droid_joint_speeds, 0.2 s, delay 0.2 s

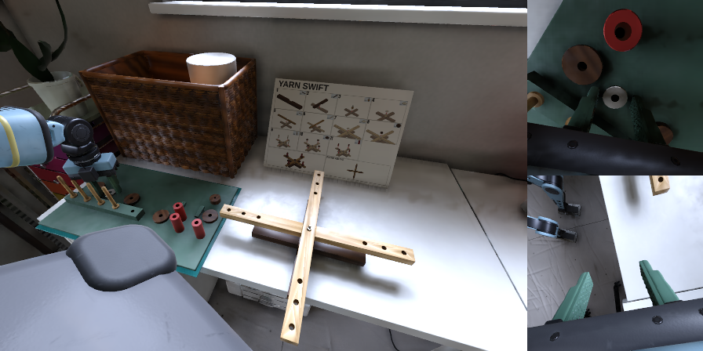R joints 111 44 -67 90 102 -97 -65, 540 -210 180, -14 33 -93, 92 39 0, 62. L joints 106 105 -97 82 97 -68 28, 270 727 25, 0 1 -100, 79 -61 0, 42. Torso joints 336. Base. Head 39 41. Camera 202 53 510, 58 48 -66, 64 -77 0

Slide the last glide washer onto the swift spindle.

[0.00, 0.00, 0.00, 0.00, 0.00, 0.00, 0.00, 0.43, 0.00, 0.00, 0.00, 0.00, 0.00, 0.00, 0.00, 1.00, 0.000, 0.000, 0.000, 0.00, 0.00, 0.00]
